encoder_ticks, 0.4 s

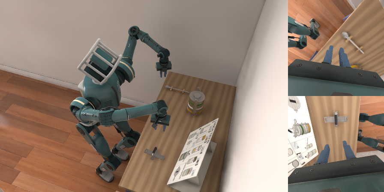R joints 125 10 -117 71 -50 85 -57, 508 -41 219, -1 1 -100, -95 -30 0, 42. L joints 33 123 -29 125 117 -82 147, 267 430 170, 0 0 -100, 75 66 0, 20. Torso joints 353. Base. Camera 930 -869 1527, -37 57 -74, 85 53 -1
3473,2162,715,2854,1477,3018,1399,42,2426,3449,1724,3475,3384,1116,3720,20,353,0,0,2048

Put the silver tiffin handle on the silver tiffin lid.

3458,2223,684,2935,1445,2961,1446,42,2426,3449,1724,3475,3384,1115,3721,20,353,0,0,2048
